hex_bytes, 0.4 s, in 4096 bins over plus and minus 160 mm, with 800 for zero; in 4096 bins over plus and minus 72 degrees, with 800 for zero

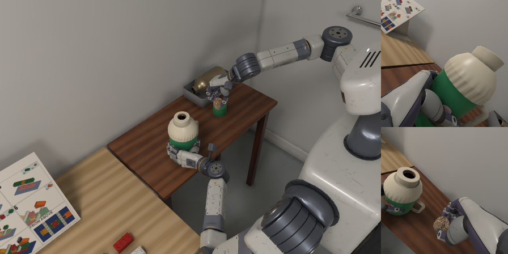R 88 784 906, 0 100 0, -82 0 58, 31, tips 15 24 124, 21 70 125, 4 70 125, -13 65 122, -28 66 109. L -52 924 807, -13 25 96, 99 3 13, 96, tips 18 13 123, 22 -109 122, 5 -108 125, -11 -107 121, -28 -102 104. Base. Camera 1010, -2 72 70, 100 3 0

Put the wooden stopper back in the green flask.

B92969588800800800D3E8028137F48008008008008008008008008008008008008008008008008008000D1800800800800800800800800800800800800800800800800800800
